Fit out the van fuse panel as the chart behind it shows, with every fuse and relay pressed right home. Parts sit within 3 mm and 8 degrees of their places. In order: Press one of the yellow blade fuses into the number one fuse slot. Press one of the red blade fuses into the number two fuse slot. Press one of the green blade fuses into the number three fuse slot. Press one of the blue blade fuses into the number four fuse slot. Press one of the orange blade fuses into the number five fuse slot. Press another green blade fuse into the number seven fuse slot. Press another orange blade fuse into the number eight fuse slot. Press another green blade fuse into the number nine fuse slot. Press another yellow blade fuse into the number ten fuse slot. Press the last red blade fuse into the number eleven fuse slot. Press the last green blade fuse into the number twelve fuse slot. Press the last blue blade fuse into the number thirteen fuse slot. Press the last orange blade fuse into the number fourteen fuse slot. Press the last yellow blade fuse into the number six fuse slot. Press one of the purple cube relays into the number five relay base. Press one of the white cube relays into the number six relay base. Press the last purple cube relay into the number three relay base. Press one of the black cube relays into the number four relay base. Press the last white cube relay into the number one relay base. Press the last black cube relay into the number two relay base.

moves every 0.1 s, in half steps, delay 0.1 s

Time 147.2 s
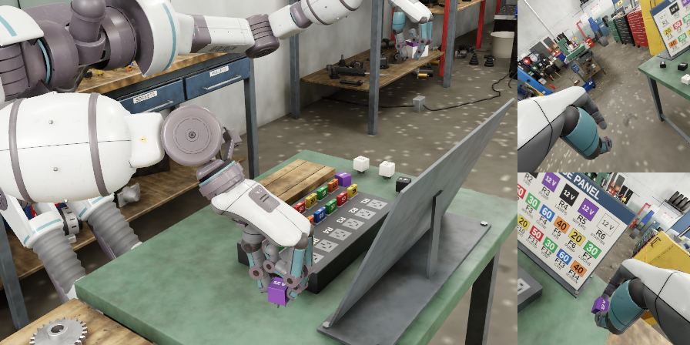C525 R503626428500600501584501445011t521535653i523577655m509555580e365569429 L604600660500600501422500563008t521462653i524422655m509445592e498597725

R518496541498536499500e543486503
R518498541497536501500
R518498541499538502500
R518500541500538500500t503516496m500501499
R518500541500538500500
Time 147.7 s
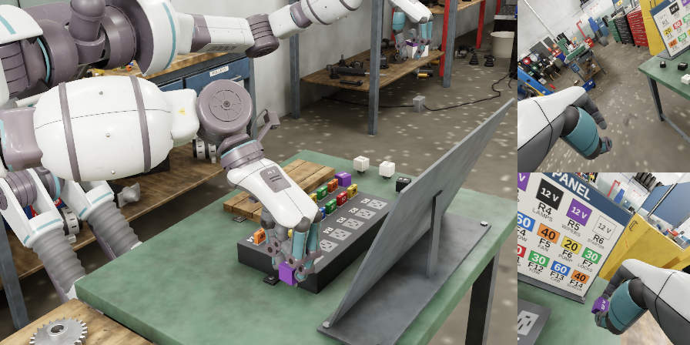C525 R507625439500600501560500420011t521535653i523577655m509555579e378568431 L605600660500600501422500563008t521462653i524422655m509445592e497597725

R518500541499538502500
R518500541499538502500e569490515
R518500541499536502500
R518498543499536502500
R518502543499538502500
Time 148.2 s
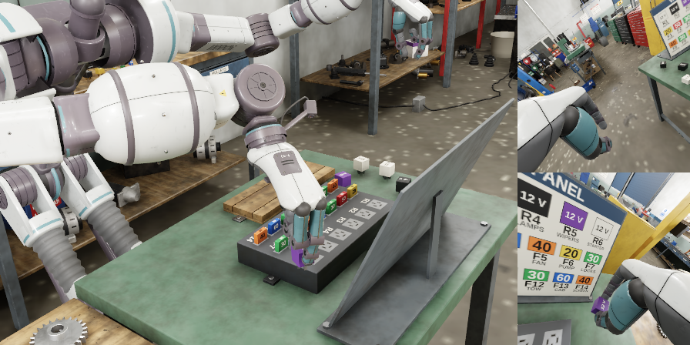C525 R512625450500600501530501405012t522534653i523577655m509556579e395567435 L604600660500600501422500563008t521462653i524422655m509445592e497597725

R518500541499538502500
R518500541499538502500e571494527
R518498541499538502500e569482528
R518496541499538502500e570468532
R518498541500536500500e563466532
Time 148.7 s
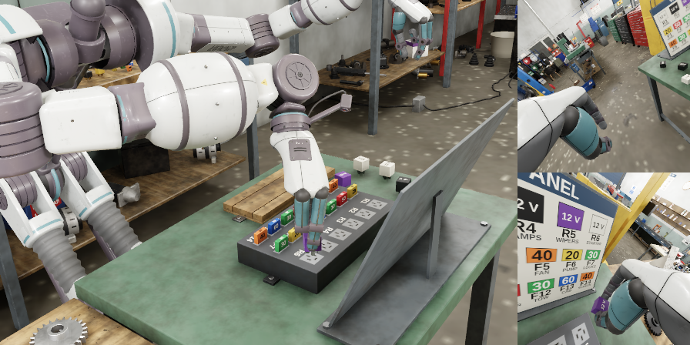C525 R516625461500600500495500400012t522534653i523577655m509556579e413564441 L604600659500600501422500563008t521462653i524422655m509445592e497597725

R518496541500536500500e566464537
R517500541499538502500e561468538
R519496540499538502500e564464543
R518498541499538502500e560466544
R518500541500536500500e554470542
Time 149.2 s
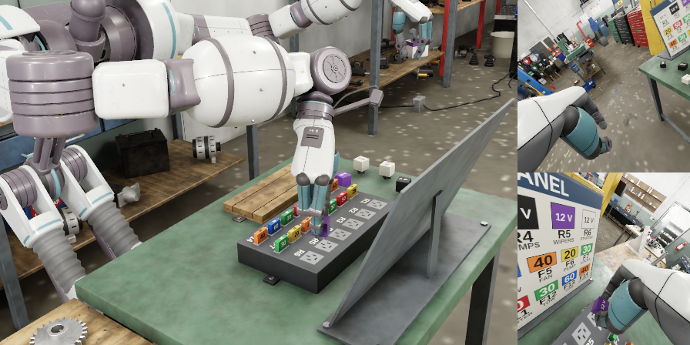C525 R521625472500600500462500408012t522534653i523577655m509556579e429556452 L604600659500600501422500563008t521462653i524422655m509445592e497597725

R519502540500536500500e552474541
R515514534501536503500e548480542 Le500502500
R512518527502532501500e541480538
R508524515500518500500e526486525
R503526505500506500500e511492512 Le500498500
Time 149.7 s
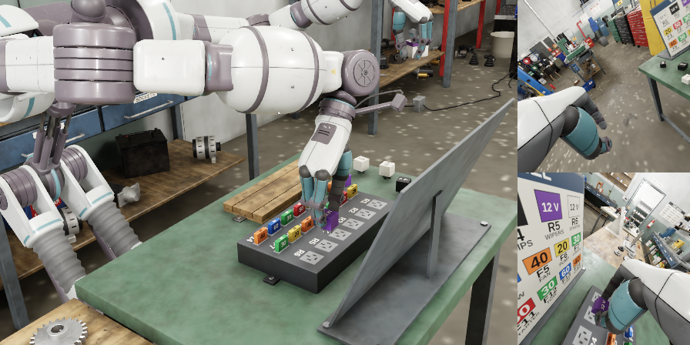C525 R524628480500600500437499422012t522534653i523577655m509556579e439550461 L605600660500600501422500563008t521462653i524422655m509445592e497597725

R500520500e503492505
R498514499e501488504
Re504482508
R500502500e502482507
Re499486504
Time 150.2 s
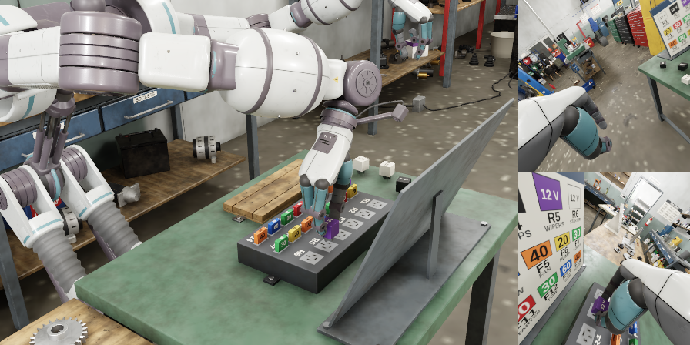C525 R524632480500600500437500422012t522534653i523577655m509556579e440547463 L605599659500600501422500563008t521462653i524422655m509445592e497597725

hold
hold
hold
R496506501502502501500e502500501
R494512500502504501500e501494503
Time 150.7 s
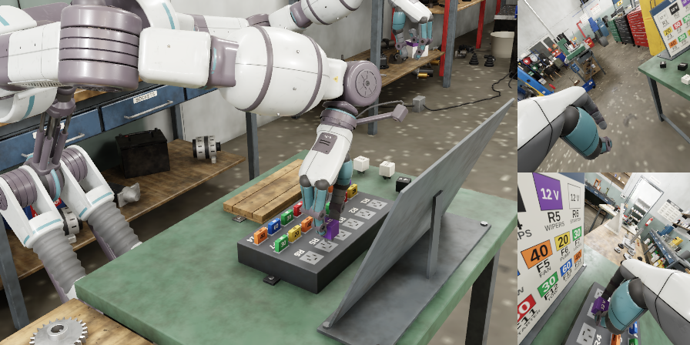C525 R524632480500600500437500422012t522534653i523577655m509556579e440546463 L604599659500600501422500563008t521462653i524422655m509445592e497597725

R494512498e499486504
Re502484507
R498504499e502484507
R498506499e500484506
R496508499e501480509
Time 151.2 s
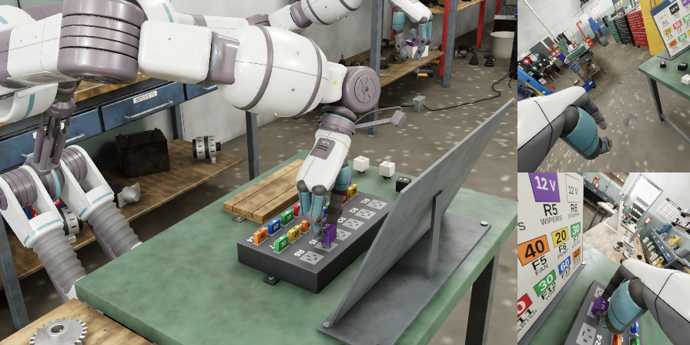C525 R523634479500600501436500423012t522534653i523577655m509556579e441542465 L605599659500600501422500563008t521462653i524422655m509445592e497597725

R496508499e502486507
R500508500e501492504
R501512498e505502504
R501510498e504506501
Re502504501
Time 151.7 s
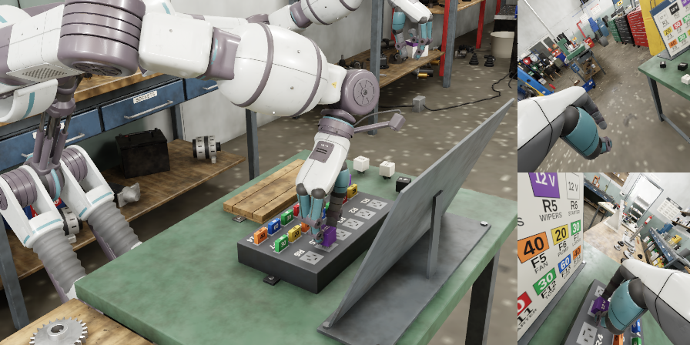C525 R523636480500600501436501423012t522534653i524577655m509556579e441540466 L604599660500600500422500563008t521462653i524422655m509445592e497597725

hold
hold
R501516498t503522494i503481494m500500501
R503524499t504536487i506467486
R502530501t506546480i509457478
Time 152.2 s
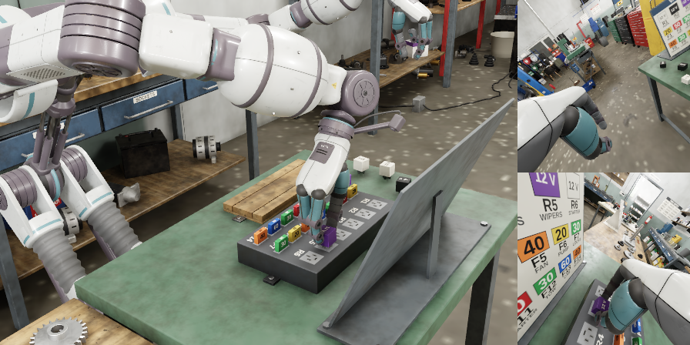C525 R523637479500600501436501423011t522536653i524577655m509556579e442541466 L604599660500600500422500563008t521462653i524422655m509445592e497597725

R502534501
R501542498i509456477
R501548498502500501500t506544480m500500499
hold
hold
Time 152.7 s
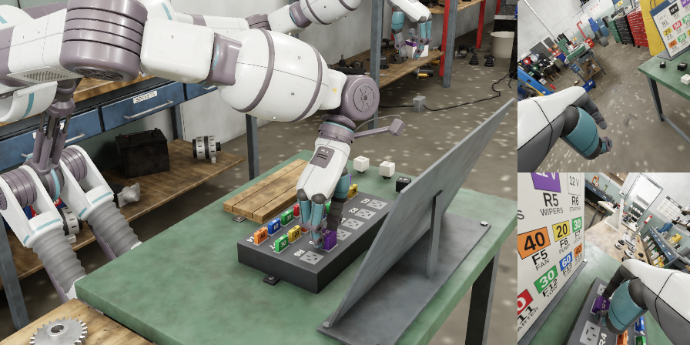C525 R523638480501600500435501424010t521536652i524576654m509556579e442542466 L604599660501600500422500563008t521462653i524422655m509445592e497597725

R500524500
R500508500e499494502
R500502500
R500498500
R500496500
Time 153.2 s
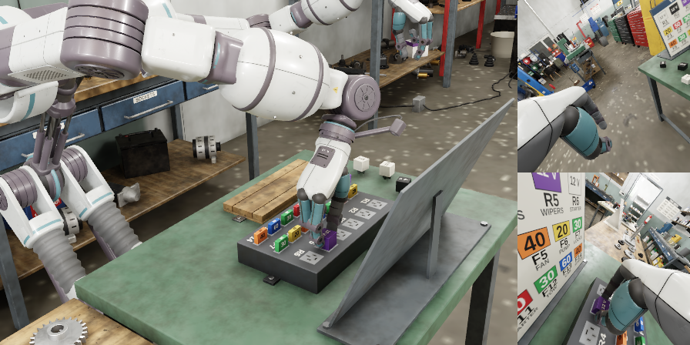C525 R523638479500600501436501424011t521535653i524576654m509556579e442541467 L605600659500600501422500563008t521462653i524422655m509445592e498597725

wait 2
R500498500t504535487i506466485
R500500500t501513497i502488496
Rt500499500i499500500
R500496500i499500500
R500480500i500501500
